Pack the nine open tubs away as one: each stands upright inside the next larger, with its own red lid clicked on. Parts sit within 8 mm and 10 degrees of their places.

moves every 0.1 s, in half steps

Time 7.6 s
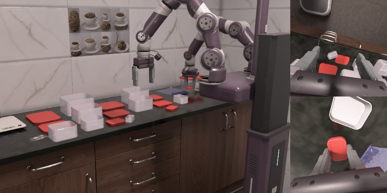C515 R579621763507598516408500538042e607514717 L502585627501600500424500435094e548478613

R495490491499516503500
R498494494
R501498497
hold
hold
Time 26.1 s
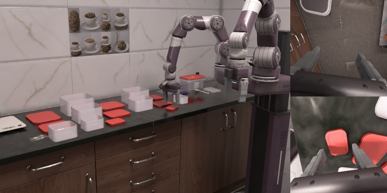C515 R545634715509598515414500552069e564512708 L594585558501600501528500404094e626478594

hold
hold
R504510499
R506524498
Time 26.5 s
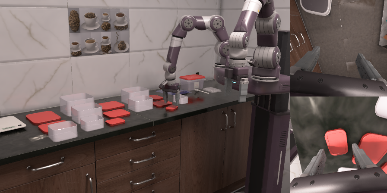C515 R545634715509598515414500552069e563513708 L594585558501600501528500404094e626478594

R504530499498500501500
R503528501
R503520501
R503512501500500500500
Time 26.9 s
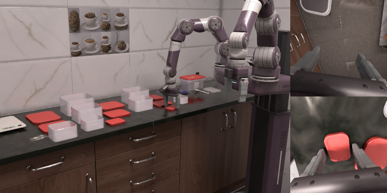C515 R546641715509598515414501552069e561518708 L594585558501600501528500404094e626478594

hold
R500500500
R500498500500500500477
hold
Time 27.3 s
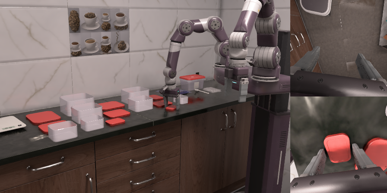C515 R546642715510598515414501552065e561519708 L594585558501600501528500404094e626478595

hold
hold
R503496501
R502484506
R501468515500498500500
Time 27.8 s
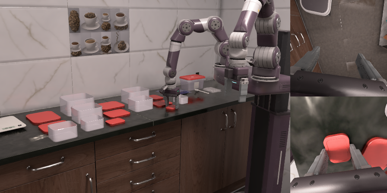C515 R546641715510598515414501552056e562517708 L594585558501600501528500404094e626478595

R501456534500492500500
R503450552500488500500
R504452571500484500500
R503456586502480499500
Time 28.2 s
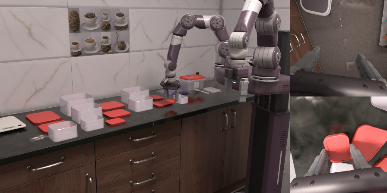C515 R546631725508599514410500545056e566509715 L594585558501600501528500404094e626478594

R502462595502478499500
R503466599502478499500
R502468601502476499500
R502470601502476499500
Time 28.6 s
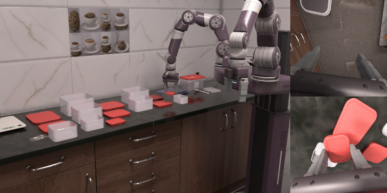C515 R546624745505599515404500529057e570503727 L594585558501600501528500404094e626478594

R504472601502478499500
R504472596502478499500
R504474588502480499500
R501478576502482499500
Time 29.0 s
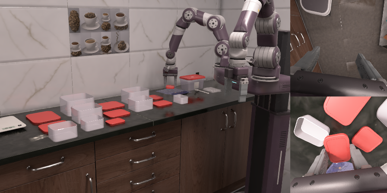C515 R546619764503599516401501514056e574501738 L594585558501600501528500404094e626478594

R500484559503486501500
R500488542502490499500
R502492523502494499500
hold
